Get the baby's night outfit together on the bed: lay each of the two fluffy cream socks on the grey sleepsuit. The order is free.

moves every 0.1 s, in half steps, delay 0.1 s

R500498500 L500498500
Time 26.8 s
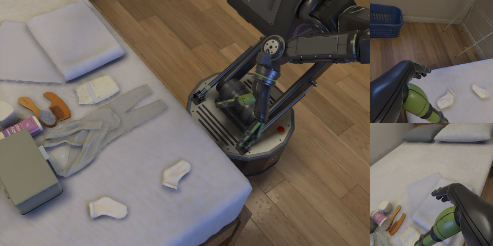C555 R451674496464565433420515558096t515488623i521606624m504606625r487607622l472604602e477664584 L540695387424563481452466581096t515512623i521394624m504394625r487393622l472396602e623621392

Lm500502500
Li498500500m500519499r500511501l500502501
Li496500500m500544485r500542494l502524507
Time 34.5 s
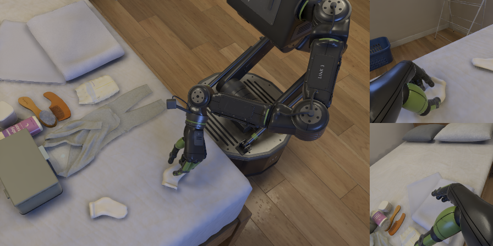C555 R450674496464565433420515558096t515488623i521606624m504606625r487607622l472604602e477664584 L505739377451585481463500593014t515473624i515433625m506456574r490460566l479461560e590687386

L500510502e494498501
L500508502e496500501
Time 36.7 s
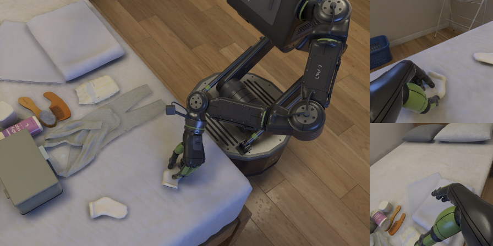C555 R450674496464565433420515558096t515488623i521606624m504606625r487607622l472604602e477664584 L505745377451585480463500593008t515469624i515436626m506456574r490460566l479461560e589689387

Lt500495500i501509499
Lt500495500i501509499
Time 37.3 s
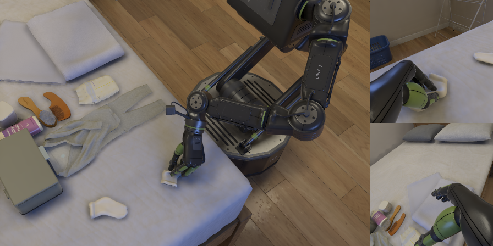C555 R450674496464565433420515558096t515488623i521606624m504606625r487607622l472604602e477664584 L505745377451585480463500593000t515463625i517446626m506456574r490460566l479461560e589689387

Lt500493499
Lt501481493i503519493m500500499r500500498l500500498
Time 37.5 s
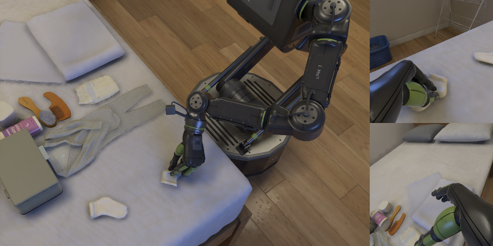C555 R450674496464565433420515558096t515488623i521606624m504606625r487607622l472604602e477664584 L505745377451585480463500593000t515461626i516445626m506456574r490460566l479461560e589689387

Lt504469485i507533484m500500497r500500497l501500497
L502498500t505460477i509541475
L502490500m500500497r500500497l501499497
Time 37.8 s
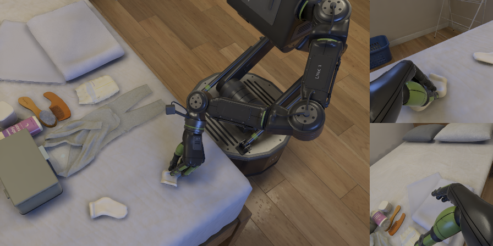C555 R450674496464565433420515558096t515488623i521606624m504606625r487607622l472604602e477664584 L505745377451585481463500593000t515460626i516446626m506456573r490460565l479461558e589689387

L502478500m500500497r500500497
L499462502m500500497l500500498
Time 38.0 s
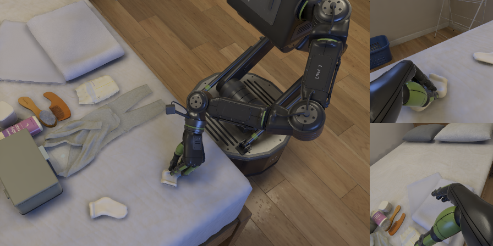C555 R450674496464565433420515558096t515488623i521606624m504606625r487607622l472604602e477664584 L505744377451585481463500593000t515460625i516447626m506456571r490460563l479461557e589688387

L495452505m500500497r500500497l500500498
L490452509i509540476m500500497l500500498
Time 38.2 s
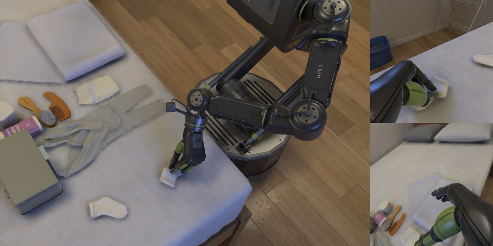C555 R450674496464565433420515558096t515488623i521606624m504606625r487607622l472604602e477664584 L505739378451585481463500593000t515460625i516447626m506456568r490460561l479460555e589686386

L490458509m500500497r500500497l500499498e485474498
L493474506m500500497l500499498
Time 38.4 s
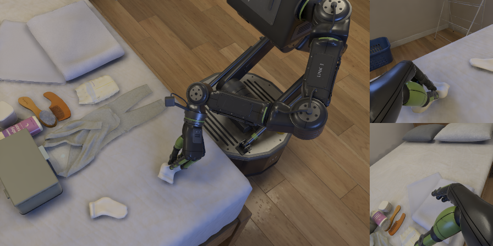C555 R450674496464565433420515558096t515488623i521606624m504606625r487607622l472604602e477664584 L504736379451585481463500593000t515460625i516447626m506456567r491460559l479460554e588685386

L499490502m500500497r499499498l500499498
Lm500499498
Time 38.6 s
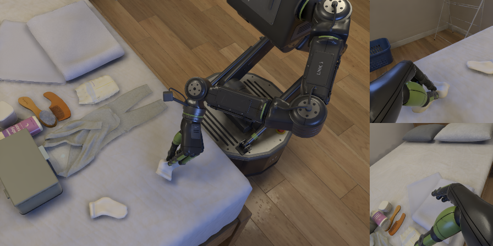C555 R450674496464565433420515558096t515488623i521606624m504606625r487607622l472604602e477664584 L503733379451585480463500593000t515460625i516447626m506456565r491460558l479459553e587682386

Ll500499499
Lm500499499r500499499
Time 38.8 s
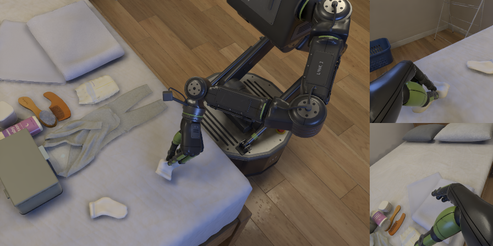C555 R450674496464565433420515558096t515488623i521606624m504606625r487607622l472604602e477664584 L503733379451585481463500593000t515460625i516447626m506456563r490459557l478459552e587682386

hold
Lr500498499
L500496502
L490490509500506500500
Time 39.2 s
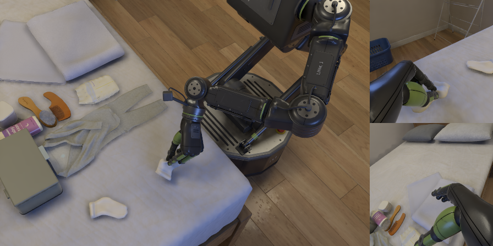C555 R450674496464565433420515558096t515488623i521606624m504606625r487607622l472604602e477664584 L503733379451585481463500593000t515460625i516447626m506455563r490458556l478458551e587682386

L478484520500514502500
L465480532500520502500
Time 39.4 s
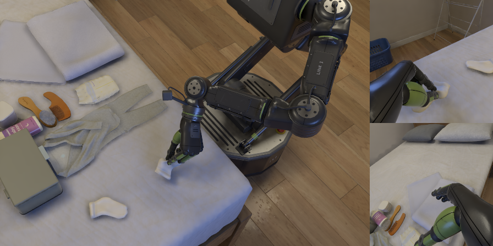C555 R450674496464565433420515558096t515488623i521606624m504606625r487607622l472604602e477664584 L502732380451585481465500594000t515460625i516447626m506455563r490457556l478458551e586682386

L456478540499526502500
L448480546499530504500
